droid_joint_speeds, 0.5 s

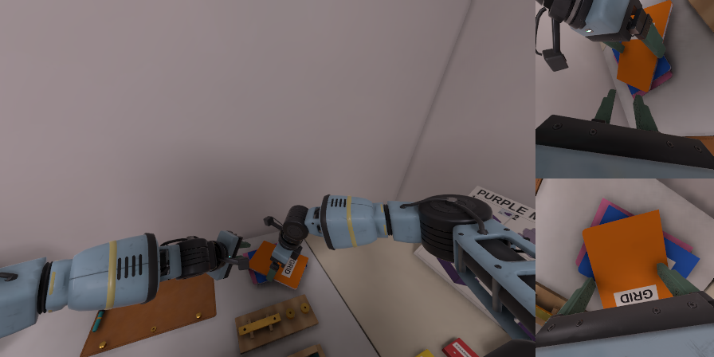R joints 103 37 -105 85 81 -54 7, 575 -193 33, 21 17 -96, 70 -71 2, 108. L joints 107 13 -111 85 48 -25 -39, 589 -85 107, 48 -60 -64, -41 50 -76, 32. Torso joints 454. Base. Camera 170 -27 595, 83 -27 -49, -31 -95 0

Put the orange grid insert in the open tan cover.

[-0.01, 0.01, 0.04, -0.06, 0.10, -0.02, -0.10, 0.07, -0.08, 0.00, 0.12, 0.06, -0.20, -0.23, 0.20, 0.71, 0.000, 0.000, 0.000, 0.000]
